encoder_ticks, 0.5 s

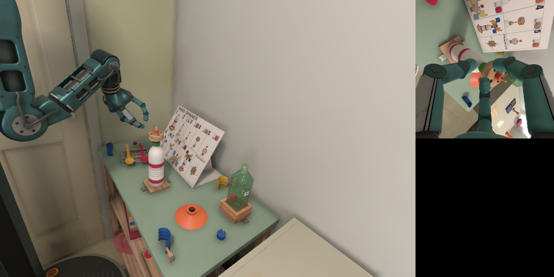R joints -33 -9 136 18 -111 68, 356 159 281, 63 2 -78, 65 -57 51, 28, tips 0 -22 152, 19 11 153, -19 11 153. Torso joints 834. Base. Camera 306 -601 587, 37 82 -43, 93 -36 11
1673,1946,3597,2249,790,2823,28,0,-22,152,19,11,153,-19,11,153,834,0,0,2048

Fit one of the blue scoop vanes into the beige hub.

1570,1907,3557,2121,780,2493,28,0,-22,152,19,12,153,-19,11,153,834,0,0,2048
